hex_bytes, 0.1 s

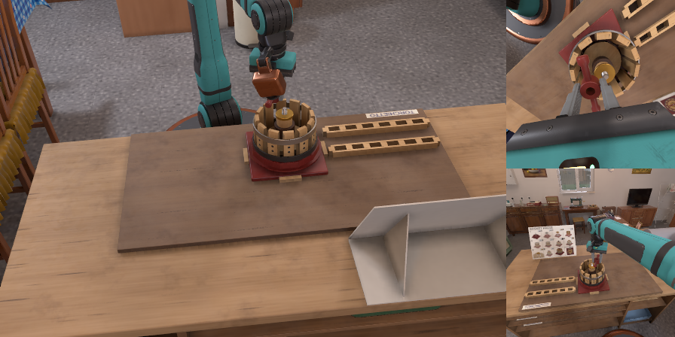R 16 837 1238, -1 100 0, 96 1 -28, 33. Camera 1049, -3 66 75, 100 4 0

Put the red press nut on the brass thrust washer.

7E68428298028016FECA1
